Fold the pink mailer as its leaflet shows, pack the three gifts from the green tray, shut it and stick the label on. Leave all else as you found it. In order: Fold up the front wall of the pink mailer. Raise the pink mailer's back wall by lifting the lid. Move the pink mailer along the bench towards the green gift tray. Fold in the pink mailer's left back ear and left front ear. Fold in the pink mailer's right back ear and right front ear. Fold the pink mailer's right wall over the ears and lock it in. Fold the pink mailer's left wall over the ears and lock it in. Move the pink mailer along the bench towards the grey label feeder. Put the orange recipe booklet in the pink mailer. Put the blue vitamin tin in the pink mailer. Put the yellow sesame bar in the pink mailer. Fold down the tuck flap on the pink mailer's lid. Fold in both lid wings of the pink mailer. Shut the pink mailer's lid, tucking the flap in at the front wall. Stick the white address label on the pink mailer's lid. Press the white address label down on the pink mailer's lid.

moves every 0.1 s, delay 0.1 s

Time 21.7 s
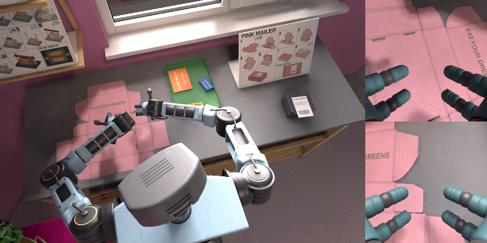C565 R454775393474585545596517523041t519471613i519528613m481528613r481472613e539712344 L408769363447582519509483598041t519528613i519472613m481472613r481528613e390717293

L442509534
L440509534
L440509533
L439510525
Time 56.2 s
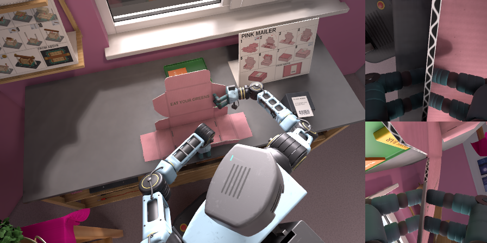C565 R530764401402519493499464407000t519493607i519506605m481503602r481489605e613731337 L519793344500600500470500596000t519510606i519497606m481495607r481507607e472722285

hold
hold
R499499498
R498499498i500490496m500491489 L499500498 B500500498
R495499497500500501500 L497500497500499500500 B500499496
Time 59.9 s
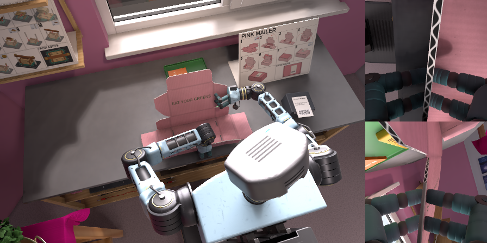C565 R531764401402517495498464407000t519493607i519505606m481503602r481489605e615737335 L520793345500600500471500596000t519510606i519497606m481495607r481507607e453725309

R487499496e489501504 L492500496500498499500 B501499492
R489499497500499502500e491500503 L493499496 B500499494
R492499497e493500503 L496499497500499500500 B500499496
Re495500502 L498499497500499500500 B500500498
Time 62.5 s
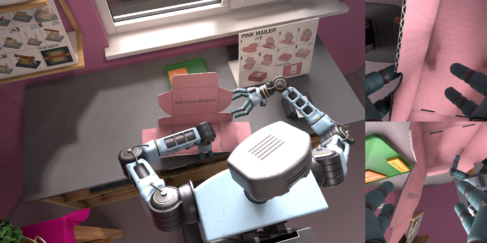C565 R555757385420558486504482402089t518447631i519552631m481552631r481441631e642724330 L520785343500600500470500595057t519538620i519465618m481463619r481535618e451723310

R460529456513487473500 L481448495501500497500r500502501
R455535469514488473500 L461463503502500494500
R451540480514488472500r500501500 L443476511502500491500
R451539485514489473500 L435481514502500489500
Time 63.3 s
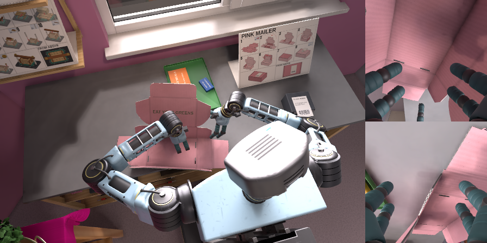C565 R531777369464593491523500403090t518447631i519553631m481553631r481443631e621729341 L489764348518598505470500596060t519538620i519462620m481462620r481538620e426707290

L437518515504500490500
L436522515504500490500
L435523515504500490500
L439522514504500490500
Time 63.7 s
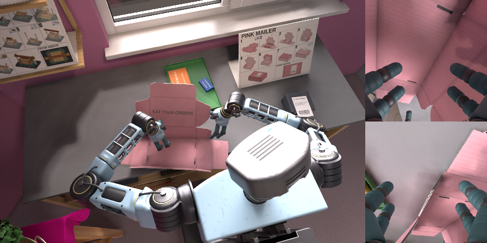C565 R531777369464593491523500403090t518447631i519553631m481553631r481443631e621729341 L472770353529595508471501596060t519538620i519462620m481462620r481538620e422704282

Rr500499500 L457516509
L476508504
L492502501
L499500500501499500500
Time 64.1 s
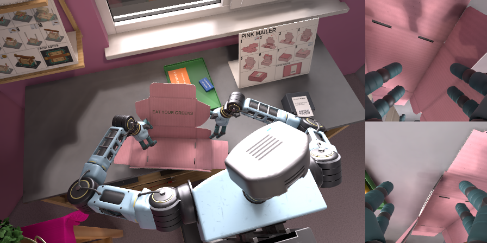C565 R531777369463593491523500403090t518447631i519553631m481553631r481442631e621729341 L458775356536593511471500596060t519538620i519462620m481462620r481538620e421704278

hold
hold
L501499499
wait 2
R502500499 L502499499
L503499499
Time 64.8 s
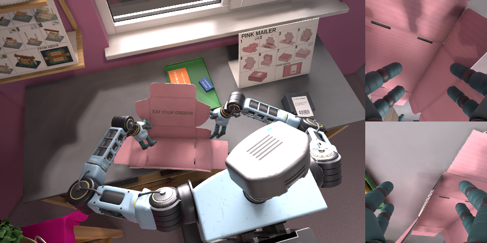C565 R531777369463593491523500403090t518447631i519553631m481553631r481442631e621729341 L458775356536593512470500595060t519538620i519462620m481462620r481538620e421704277

hold
hold
R501500500
hold
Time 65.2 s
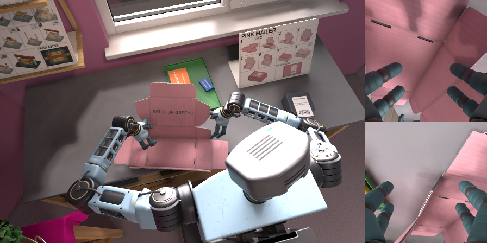C565 R532777369463593491523500403090t518447631i519553631m481553631r481442631e621729341 L458775356536593512470500595060t519538620i519462620m481462620r481538620e421704277

hold
hold
Re503490509
Re506479516
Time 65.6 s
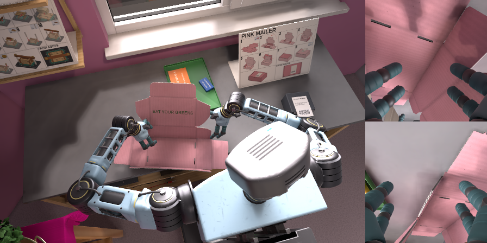C565 R532777369463593491523500403090t518447631i519553631m481553631r481442631e621729341 L458775356536593512470500595060t519538620i519462620m481462620r481538620e421704277

R501499499e507471521
Re506467522
R505494492t500510499i500490498m500490499r500510500e509468518
R512483479t500512494i500488495m500488495r500511500
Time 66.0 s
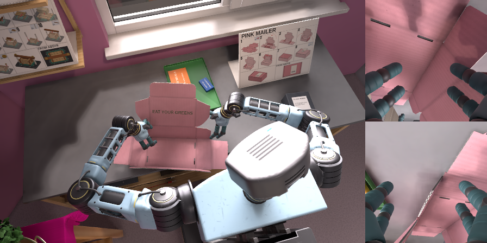C565 R531777369464593492523501403090t518447631i519553631m481553631r481442631e623721346 L458775356536593512470500595060t519538620i519462620m481462620r481538620e421704277

R511477463500502498500t500513491i500488492m500488493r500511500
R498482449501504495500t500517483i500482483m500483483r500511494
R483491441502506491500t500514485i500485484m500485484r500511488
R472498439502508490500t500511489i500488487m500488487r500516484
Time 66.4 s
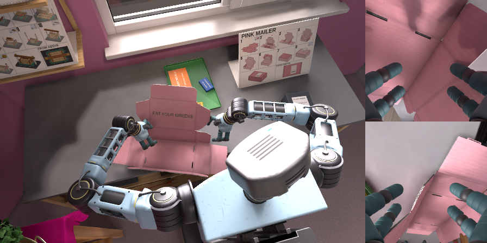C565 R533772357466594494520501402052t519467619i519535621m481536621r481456629e628715348 L459774356536593512470500595060t519538620i519462620m481462620r481538620e421704277

R466500439502508489500t500503495i500493491m500492491r500515484
R464501441503508489500t500502497i500498497m500497496r500512488
R460501445503508489500t500502498i500498498m500498497r500508492
R454501451503509490500m500499499r500502497
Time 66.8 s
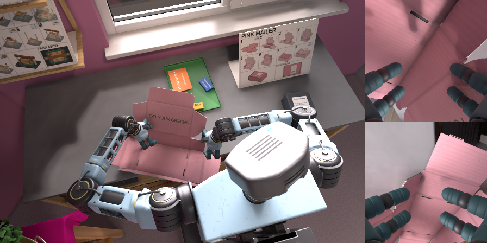C565 R522772338478598499511501401036t519474610i519526610m481526610r481473612e613720350 L458775356536593511470500595060t519538620i519462620m481462620r481538620e421704277

R448501455503509490500r500499500
R445502457503508490500t500502499i500496498m500497498r500502499
R444502458503508489500t500501500i500499500m500499500r500501499
R445502458503508490500t500500501
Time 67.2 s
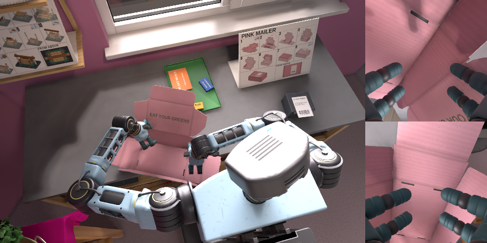C565 R505773324490599503502504400032t519476609i519524609m481524609r481474611e586724347 L458775356536593511470500595060t519538620i519462620m481462620r481538620e421704277

R453505466503507492500t500499500
R470513482502505495500t500499500i500501500m500501500
R487520497
R498526508
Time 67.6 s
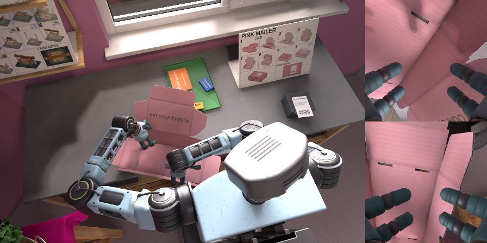C565 R491776314501600507495507400033t519475609i519524610m481524609r481475610e564723336 L458775356536593512470500595060t519538620i519462620m481462620r481538620e421704278

R502528512
R502529512
R502525509 L500499499
R501516506
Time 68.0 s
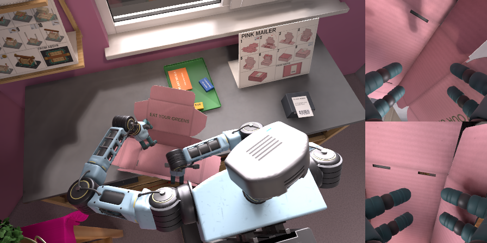C565 R491785318501600506494506400033t519475609i519525609m481525609r481475610e564725335 L459775356536593511470500595060t519538620i519462620m481462620r481538620e421704278

hold
hold
Rt500505500i500495500m500495500r500504500
hold
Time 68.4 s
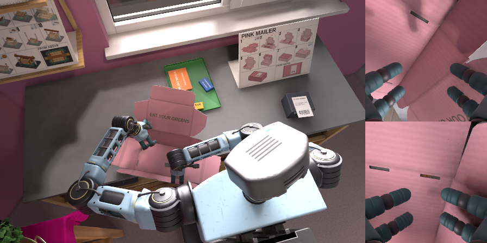C565 R491788319501600506495506400033t519475609i519525609m481525609r481475610e564725335 L458775356536593512470500595060t519538620i519462620m481462620r481538620e421704278

Rt500505500m500495500
Rt500505500i500495500m500495500r500506500
Rt500505500i500495500m500495500
Rt500505500i500495500m500495500r500506500
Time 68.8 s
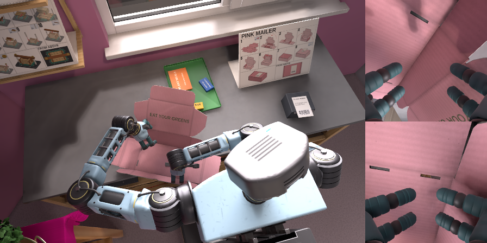C565 R491788319501600506495506400021t519482609i519519609m481519609r481480610e564725335 L458775356536593512470500595060t519538620i519462620m481462620r481538620e421704278

Rt500505500i500495500m500495500r500506500
Rt500505500i500495500m500495500r500506500
Rt500505500i500495500m500495500r500506500
Rt500505500i500495500m500495500r500506500
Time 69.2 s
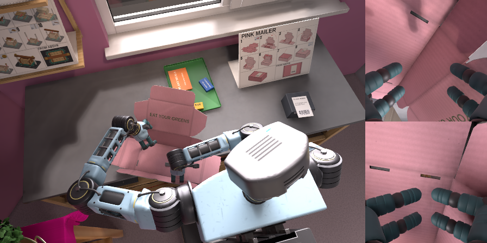C565 R491788319501600506495507400009t519488609i519513609m481513609r481487610e564725335 L458775356536593512470500595060t519538620i519462620m481462620r481538620e421704278

Rt500505500i500495500m500495500r500506500
Rt500505500i500495500m500495500r500506500
Rt500504500i500495500m500495500r500505499
Rt500501499i500498499m500499499r500502498
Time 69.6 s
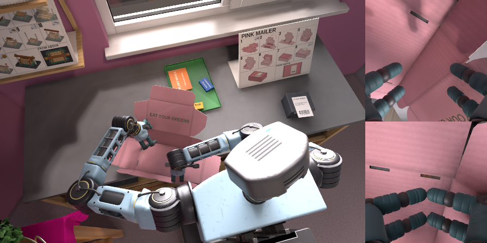C565 R491788319501600506495507400000t519494610i519507610m481507610r481494610e564725335 L458775356536593512470500595060t519538620i519462620m481462620r481538620e421704278

Rt500502498i500496497m500497497r500504497
Ri500497497m500497497
Ri500497498m500497498r500503498
Rm500497499
Rt500502499
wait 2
Ri500498498m500498498
Rt500501499
Rr500502498
R503500501500499500500m500498499
R508500505500498500500i500498499
R513499510501497500500
R519499515501495500500
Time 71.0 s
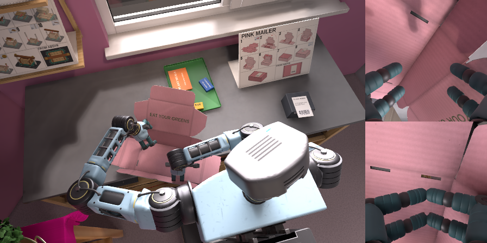C565 R492788320501600507496507400000t519494609i519507609m481507609r481495609e566725336 L458775356536593512470500595060t519538620i519462620m481462620r481538620e421704278

R524499520500494500500m500499499
R528500523500493500500r500501499
R531500525500492500500
R532500524500491500500
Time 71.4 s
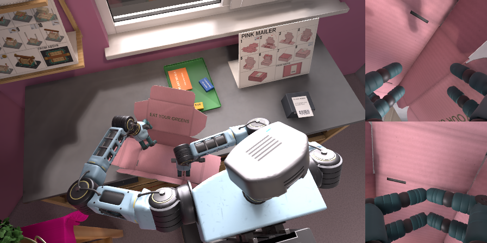C565 R498788326500600507501507400000t519494609i519507609m481508609r481494609e572725340 L458775356536593512470500595060t519538620i519462620m481462620r481538620e421704278

R533500524500491500500i500499499
R534500523500491500500
R535500523500492500500
R536500521500492499500
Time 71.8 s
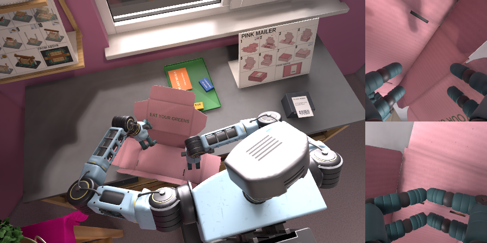C565 R509788334499600507511507401000t519494609i519507609m481508609r481494609e583724346 L458775356536593512470500595060t519538620i519462620m481462620r481538620e421704277

R537499519500493499500m500498499
R537499518500493499500
R535500516500494500500r500502499
R529500513
